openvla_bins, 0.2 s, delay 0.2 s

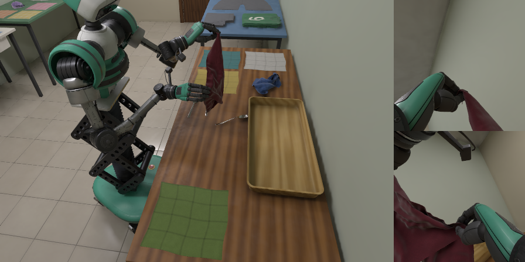R 43 -176 1142, 99 8 13, 12 2 -99, 0, tips 15 48 121, 19 59 126, 4 57 124, -13 53 122, -28 55 109. L 83 -405 1127, 88 1 48, -29 79 53, 0, tips 18 -51 120, 16 -61 126, 5 -48 123, -13 -49 122, -27 -51 110. Base. Camera 1680, -3 -75 -66

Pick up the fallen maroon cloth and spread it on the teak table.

127 128 136 148 131 125 0 128 128 128 128 128 128 128 128 128 128 128 128 128 128 128 127 132 121 129 117 119 1 128 128 128 128 128 128 128 128 128 128 128 128 128 128 128 128 128 128
